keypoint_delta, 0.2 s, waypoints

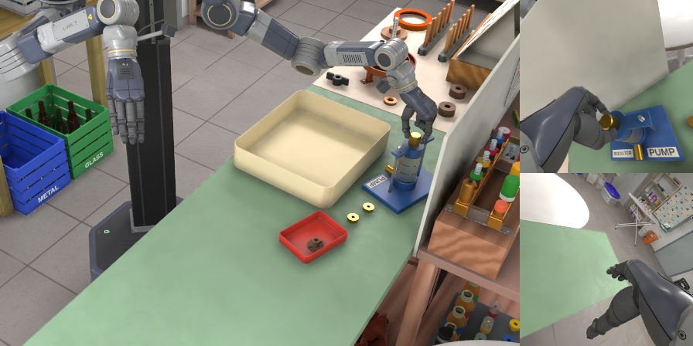R -229 874 1222, 0 100 0, 21 0 -98, 96, tips 15 -12 123, 21 106 124, 4 106 125, -13 107 122, -28 104 102. L 467 1085 1494, -1 100 0, -85 -1 53, 12, tips 15 -29 124, 16 -68 125, 7 -45 63, -10 -42 56, -22 -42 51. Base. Camera 1268, 3 64 77, 100 -5 0

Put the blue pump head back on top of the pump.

R500499501499501499499501499t500500500 L500501501496499500504499496t500501500i500498500m500500501r500501501l501500500 B500500499
